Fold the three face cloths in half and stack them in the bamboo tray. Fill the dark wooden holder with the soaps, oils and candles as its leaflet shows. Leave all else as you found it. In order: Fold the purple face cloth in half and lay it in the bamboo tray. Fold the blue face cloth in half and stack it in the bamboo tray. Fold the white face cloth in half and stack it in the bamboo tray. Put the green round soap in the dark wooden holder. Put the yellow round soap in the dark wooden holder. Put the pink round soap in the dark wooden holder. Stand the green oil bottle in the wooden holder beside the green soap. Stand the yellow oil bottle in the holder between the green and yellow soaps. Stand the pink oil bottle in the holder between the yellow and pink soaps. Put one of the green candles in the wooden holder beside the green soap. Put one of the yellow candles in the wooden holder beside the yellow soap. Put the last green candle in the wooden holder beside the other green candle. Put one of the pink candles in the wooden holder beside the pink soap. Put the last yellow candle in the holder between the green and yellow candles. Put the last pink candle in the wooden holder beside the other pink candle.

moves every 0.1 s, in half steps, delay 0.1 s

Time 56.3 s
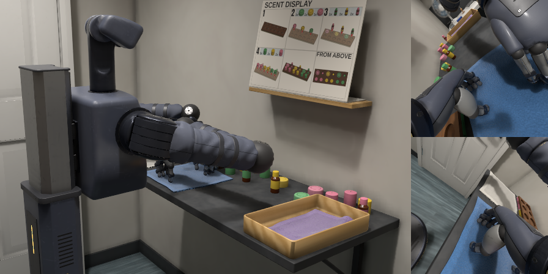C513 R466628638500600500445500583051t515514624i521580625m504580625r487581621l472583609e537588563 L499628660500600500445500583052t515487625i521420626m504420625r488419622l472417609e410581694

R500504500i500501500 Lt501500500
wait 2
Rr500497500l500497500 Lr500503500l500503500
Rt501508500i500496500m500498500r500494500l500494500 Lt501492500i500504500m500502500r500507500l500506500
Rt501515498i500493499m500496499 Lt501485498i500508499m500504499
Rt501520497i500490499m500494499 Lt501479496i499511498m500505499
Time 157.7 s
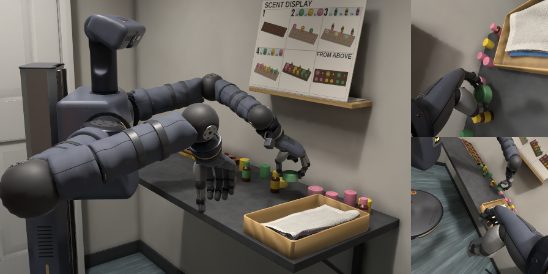C513 R500589484500600500533500594062t515509625i521585625m504585626r487586622l473588609e429560422 L566608592502594533400501505042t515480624i524423625m506423625r490457556l478458551e507549649

L454482529501508503500
L457488531500508500500
L460494538500508500500
L462498545499508502500
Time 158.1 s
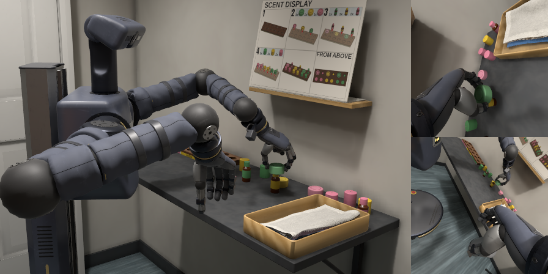C513 R500589484500600500533500594062t515509625i521585625m504585626r487586622l473588609e429560422 L555604600504594533401501512042t515480624i524423625m506423625r490457556l478458551e499546662

L462500552501510503500
L462500559502510501500
L461500565500510500500e436504566
L457500570500510500500e427504564
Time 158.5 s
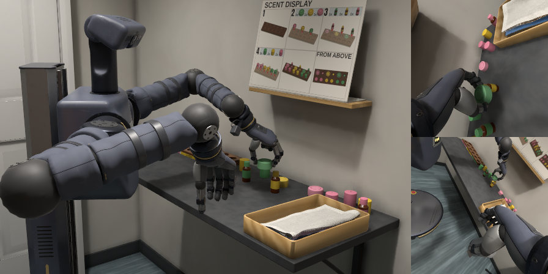C513 R500589484500600500533500594062t515509625i521585625m504585626r487586622l473588609e429560422 L547604613507594533402500519042t515480624i524423625m506423625r490457556l478458551e487547675

L458500576500512500500
L459500578499512502500
L459500581499512502500
L461500582500512500500
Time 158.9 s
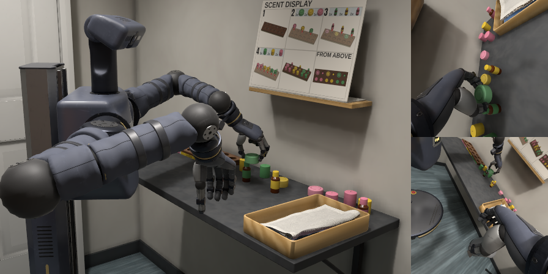C513 R500589484500600500533500594062t515509625i521585625m504585626r487586622l473588609e429560422 L539605630509594532404500528042t515480624i524423625m506423625r490457556l478458551e468552690

L460498584500510500500
L462498585502510501500
L464500585502510501500
L467500581500510500500
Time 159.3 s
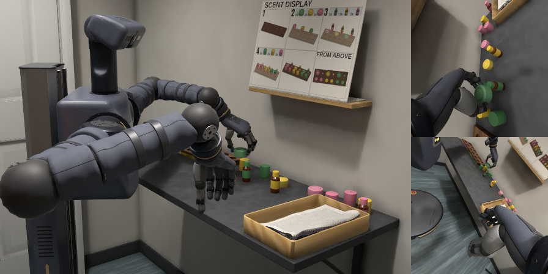C513 R500589484500600500533500594062t515509625i521585625m504585626r487586622l473588609e429560422 L531604648512594531407500536042t515480624i524423625m506423625r490457556l478458551e444559698

L469500578500510500500
L470500576500510500500t502487498
L475500572500508500500
L478498568502506501500
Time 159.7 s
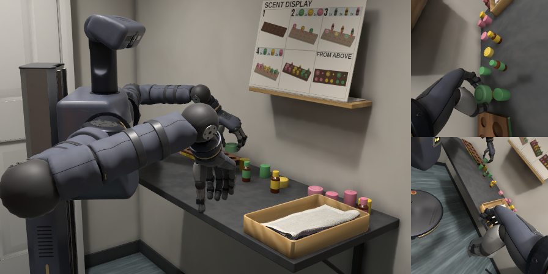C513 R500589484500600500533500594062t515509625i521585625m504585626r487586622l473588609e429560422 L525604665515594530409501542042t516480624i524423625m506423625r490457556l478458551e426566699

L480502566502506501500e455524491
L482504565500506500500
L484508566500506500500
L484514569499506502500
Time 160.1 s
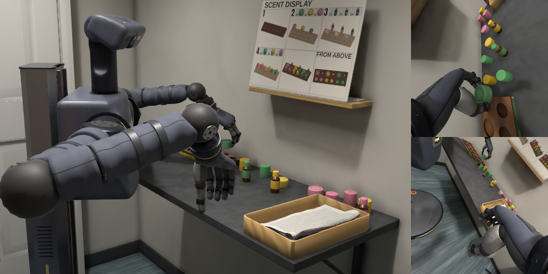C513 R500589484500600500533500594062t515509625i521585625m504585626r487586622l473588609e429560422 L522605678516594530411500546042t516480624i524423625m506424625r490457556l478458551e419570698

L487518569500506500500
L490518568500506500500
L491520564502506501500
L493522560502504501500t500487497e492510497
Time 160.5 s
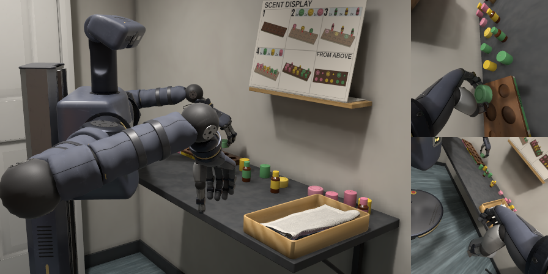C513 R500589484500600500533500594062t515509625i521585625m504585626r487586622l473588609e429560422 L519610695517594529414500551042t516480624i524423625m506424625r490457556l478458551e413571697

L496522553500504500500
L499520545501504498500
L499518533
L501516523
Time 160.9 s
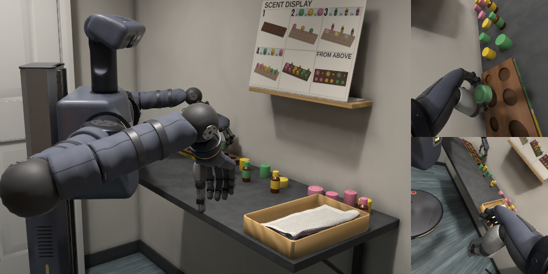C513 R500589484500600500533500594062t515509625i521585625m504585626r487586622l473588609e429560422 L519614705518594529415500553042t516480624i524423625m506424625r490457556l478458551e413572696

L505514513
L507512507
L507512504
L505512503
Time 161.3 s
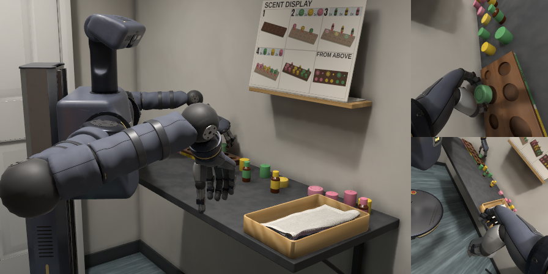C513 R500589484500600500533500594062t515509625i521585625m504585626r487586622l473588609e429560422 L520617707518594529415500553042t516480624i524423625m506424625r490457556l478458551e414572697

L503510502
L502506501500502500500
L502502501
hold
